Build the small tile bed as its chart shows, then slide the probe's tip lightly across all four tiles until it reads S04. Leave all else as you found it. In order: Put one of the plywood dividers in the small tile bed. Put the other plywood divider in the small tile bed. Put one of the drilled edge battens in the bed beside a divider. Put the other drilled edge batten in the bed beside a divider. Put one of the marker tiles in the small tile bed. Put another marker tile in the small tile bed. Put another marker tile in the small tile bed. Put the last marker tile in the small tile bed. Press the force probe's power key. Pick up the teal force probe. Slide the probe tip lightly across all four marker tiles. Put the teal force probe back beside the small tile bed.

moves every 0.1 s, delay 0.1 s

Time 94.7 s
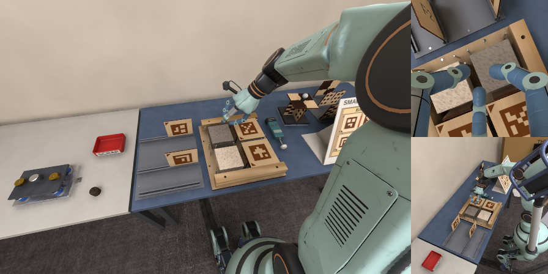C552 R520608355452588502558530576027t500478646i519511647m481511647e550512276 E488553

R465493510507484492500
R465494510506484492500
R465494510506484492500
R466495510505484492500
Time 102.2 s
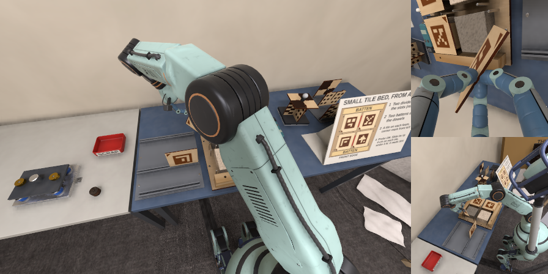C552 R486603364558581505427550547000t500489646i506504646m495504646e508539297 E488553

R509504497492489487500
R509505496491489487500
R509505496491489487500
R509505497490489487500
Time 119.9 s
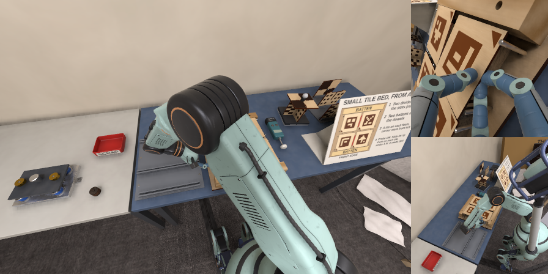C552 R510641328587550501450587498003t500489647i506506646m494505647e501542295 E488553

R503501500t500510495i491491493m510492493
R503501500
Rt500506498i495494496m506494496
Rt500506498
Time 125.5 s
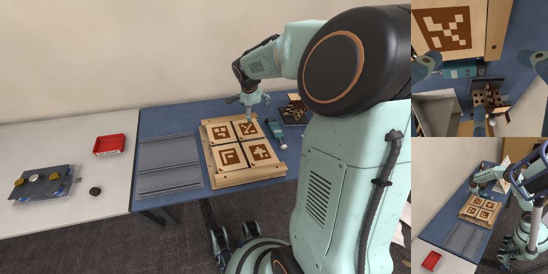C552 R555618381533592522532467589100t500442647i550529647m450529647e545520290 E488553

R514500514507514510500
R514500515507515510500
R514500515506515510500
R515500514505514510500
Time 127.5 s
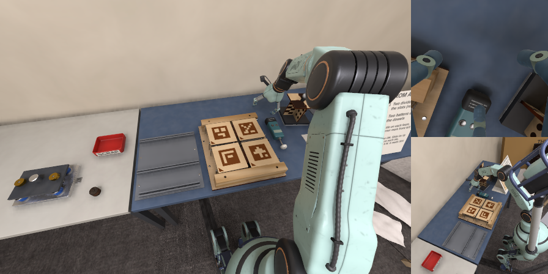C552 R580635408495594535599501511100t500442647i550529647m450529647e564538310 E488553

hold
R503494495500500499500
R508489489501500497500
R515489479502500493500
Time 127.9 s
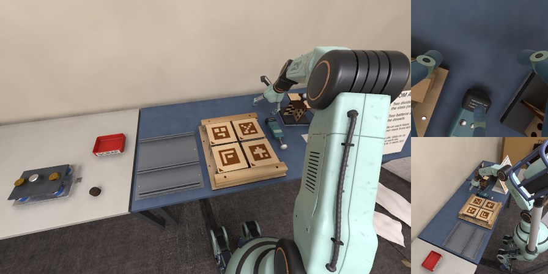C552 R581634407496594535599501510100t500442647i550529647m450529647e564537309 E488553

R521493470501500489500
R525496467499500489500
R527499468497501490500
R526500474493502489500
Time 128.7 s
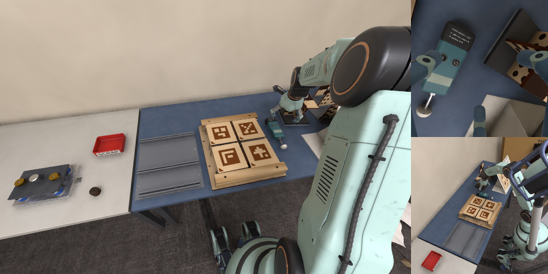C552 R600631386522594527596474510100t500442647i550529647m450529647e563526299 E488553

R505511497496501496500
R502508499
hold
R500500500
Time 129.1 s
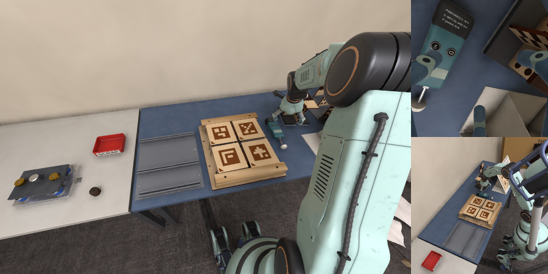C552 R603635384529594520594469511100t500442647i550529647m450529647e563529301 E488553

hold
R500501500
R500508499
R500515499
R500516500
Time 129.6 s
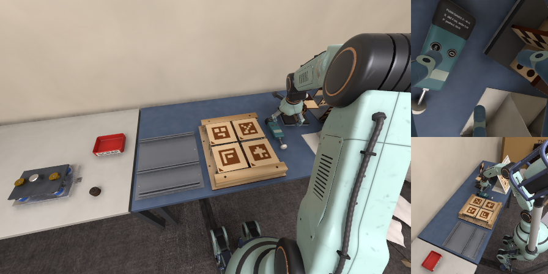C552 R603637384529594520594469511100t500442647i550529647m450529647e563529302 E488553

R500514500
R500510500
R500507500
R500504500
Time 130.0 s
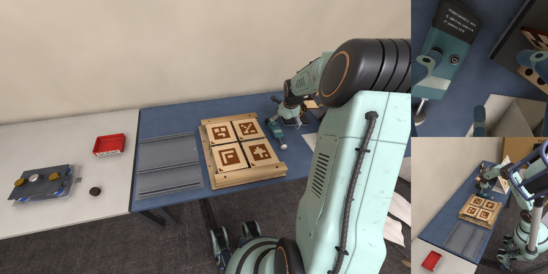C552 R603642384529594520594469511100t500442647i550529647m450529647e564531304 E488553

R500501500
R500494500t500499500
R500487499500500500500
R499488498499500502500
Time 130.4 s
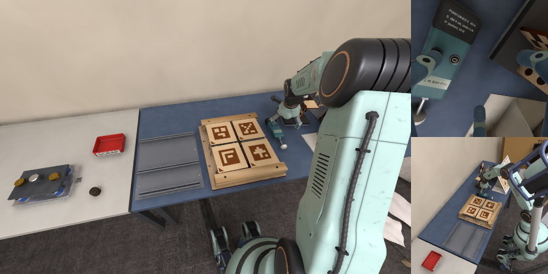C552 R603641384529594520594469511100t500442647i550529647m450529647e564531304 E488553

R498494498498500506500
R496501498497500510500
R494506497496499513500
R494507496495499514500
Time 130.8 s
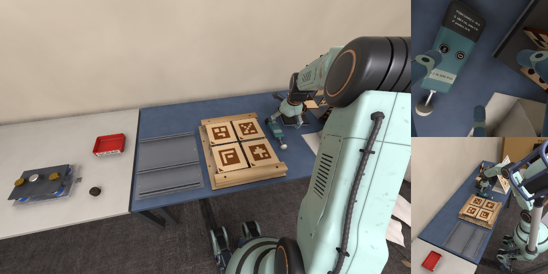C552 R601639383519597517597479512100t500442646i550529647m450529647e565530303 E488553

R494507496495499515500
R494508496495499515500
R494508497495499515500
R495507497495500513500
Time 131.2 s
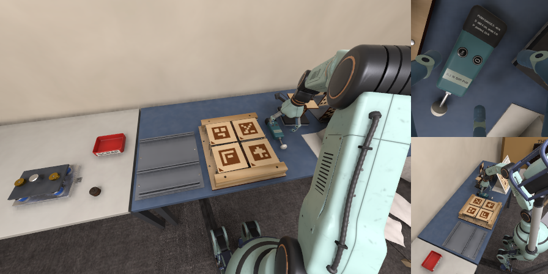C552 R598642381497599510599502514100t500442646i550529647m450529647e570534305 E488553

R496505498497500509500
hold
hold
hold
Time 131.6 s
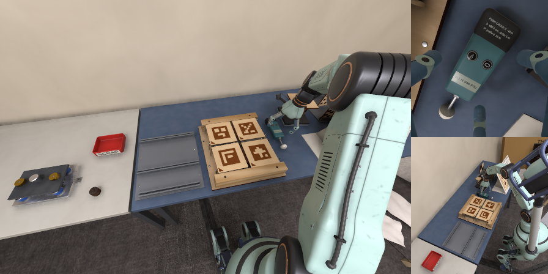C552 R596644380486599506598513514100t500442646i550529647m450529647e573538308 E488553

R500507500500500501500
R500514500
R500516500
R500514500
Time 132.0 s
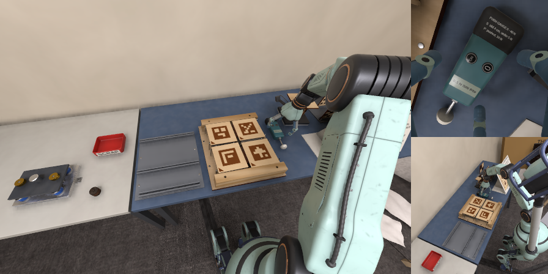C552 R596648380485599506598514514100t500442646i550529647m450529647e574539309 E488553

R500513500
R500512500
R500508500
hold
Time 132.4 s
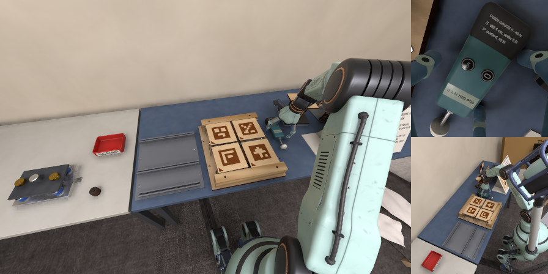C552 R596653380485599506598514514100t500442646i550529647m450529646e575542311 E488553

hold
Rt500522500i486492500m498501500
Rt500526500m513493500
Ri488493500m519489500
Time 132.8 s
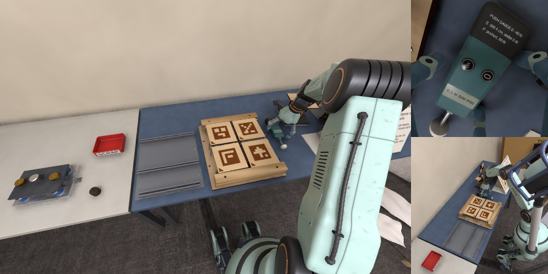C552 R596653380486599506598513514088t500453647i544525647m450529646e575542311 E488553

Rt500513499i491495499
Rt500519496i488491498
Rt500526494i484487497m510492499
Rt500530491i486485496
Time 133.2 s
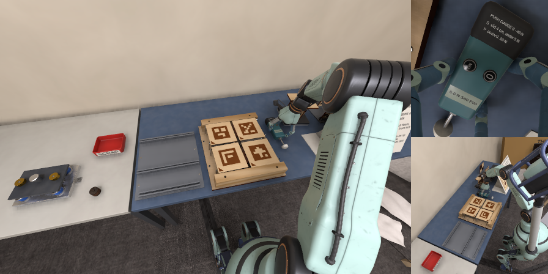C552 R596653380485599506598514514069t500462648i535524646m462526647e575542311 E488553

Rt500531489i488482496
Rt500532487i489478496
Ri490476496
hold
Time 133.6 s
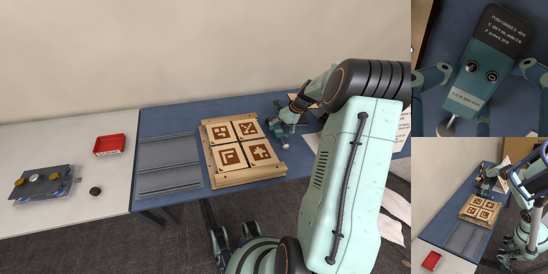C552 R596653380485599506598514514067t500465648i535525647m463529647e575542311 E488553

hold
R500496500
R500490500
R500484501
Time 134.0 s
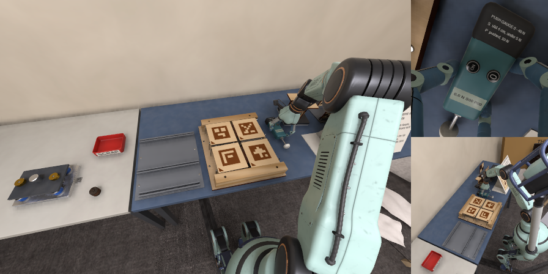C552 R596652380485599506598514514068t500466647i537525647m464532647e574541310 E488553

R500480500
R500481499
R501484500
hold
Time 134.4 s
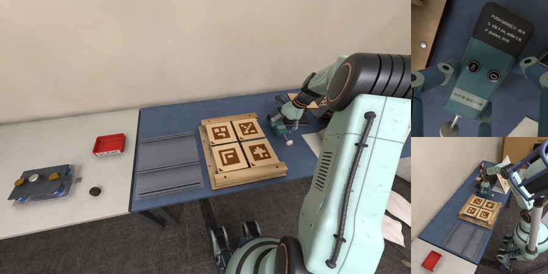C552 R596645380485599506598514514068t500466647i537525648m465532647e574538308 E488553

R500497500
hold
hold
R497489500
R494479501501499501500
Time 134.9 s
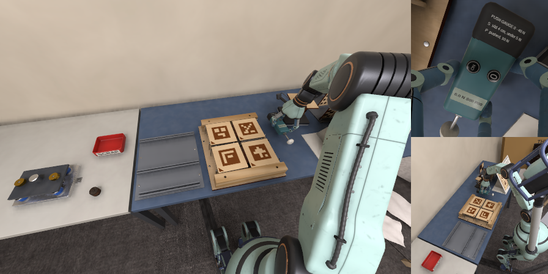C552 R596643380485599506598514514068t500466647i537525648m465532647e573538307 E488553

R487468501502495504500
R481463501503492506500
R477465502504489508500
R475469502505487510500
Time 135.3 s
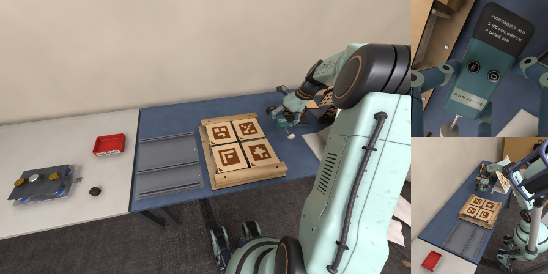C552 R591631380480598507596518520068t500466647i537525648m465532647e571533303 E488553

R476475503506486511500
R476478503507486511500
R476480502507487511500
R476481502508487511500
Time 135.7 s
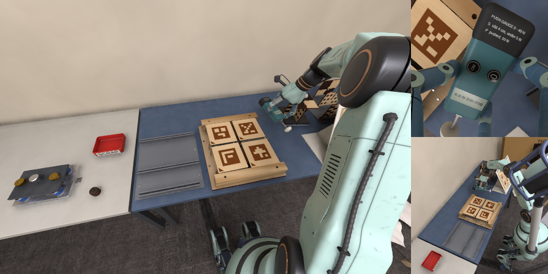C552 R579620382464593510587529541068t500466647i537525648m465532647e569530301 E488553

R476482502509487511500
R477482502509487511500
R477482502509487510500
R477482503510488510500
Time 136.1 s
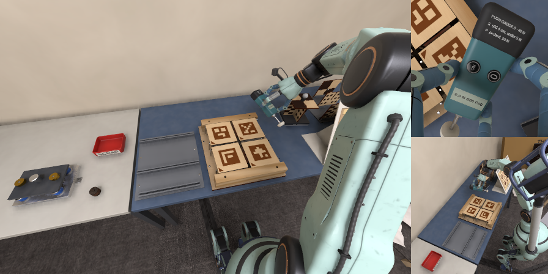C552 R568612383448584513572535560068t500466647i537525648m465532647e569528299 E488553

R476483502511489510500
R476484502512489510500
R476485502512489510500
R476485502512489510500
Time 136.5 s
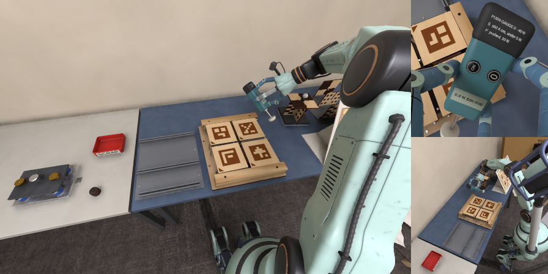C552 R558604384434574516555533577068t500466647i537525648m465532647e568527299 E488553

R477487502512490510500
R477489502513491510500
R479495502512492509500
R481502502511493508500
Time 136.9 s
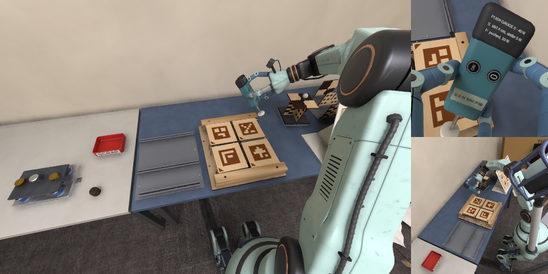C552 R547598385422560517538524589068t500466647i537525648m465532647e567527299 E488553

R485513502509495507500
R489522501507497505500
R494524501
R498521500501499501500
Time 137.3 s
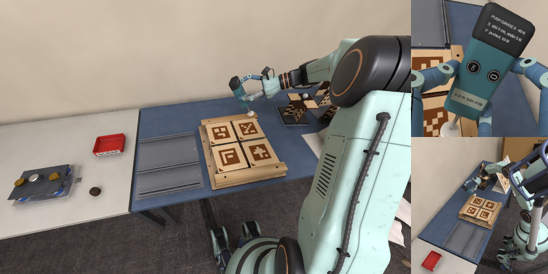C552 R540603386415550518529514595068t500466647i537525648m465532647e567530302 E488553

R500511500
R500503500
hold
hold
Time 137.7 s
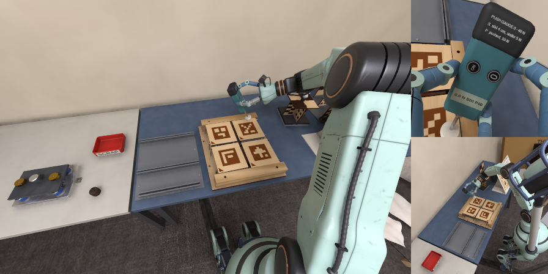C552 R539609386414549518528514595068t500466647i537525648m465532647e567533305 E488553

R501507496
R501515493
R502515491501501501500
R503511490
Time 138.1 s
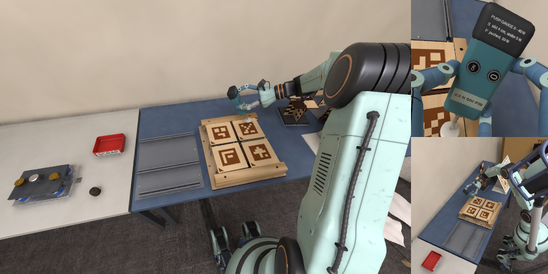C552 R539613384414548518528514595068t500466647i537525648m465532647e567533305 E488553

R503506486500500500500
R503502484
R504501482
R504502482
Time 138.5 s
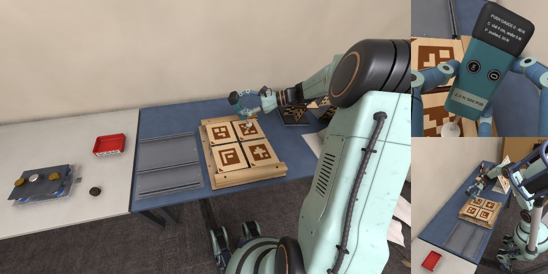C552 R541615378414548519528513595068t500467647i537525648m465533647e568531303 E488553

R503501483
R503500483
R504499482
R504497482
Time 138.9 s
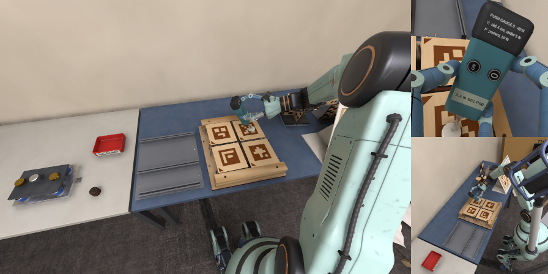C552 R542615370415548519528513595068t500467647i538524648m466533647e568528299 E488553

R504493480
R504490476
R506493470
R507497466
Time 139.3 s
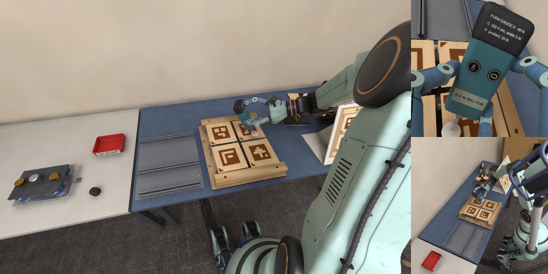C552 R544612361414548519529513595068t500467647i538524648m466533647e567523293 E488553

R506503471
R505507478
R504508484
R503506486
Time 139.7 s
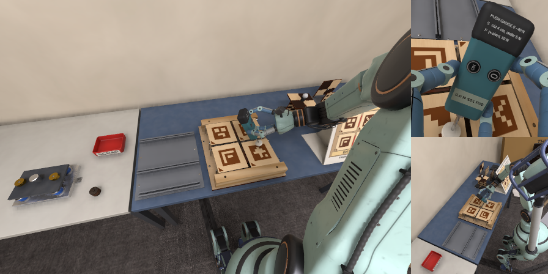C552 R546614349414548519529513595068t500467647i538524648m466533647e567520288 E488553

R503503485
R503502483
R503501482
R504501483
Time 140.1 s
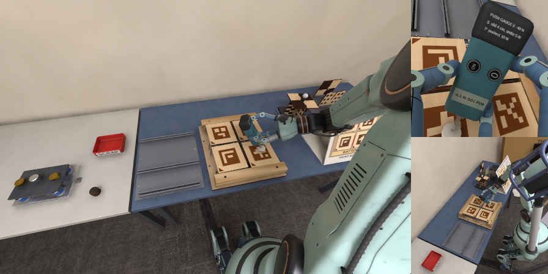C552 R548615342414548519528513595068t500467647i538524648m466533646e568518286 E488553

R504501483
R503500482
R503496482
R501492483
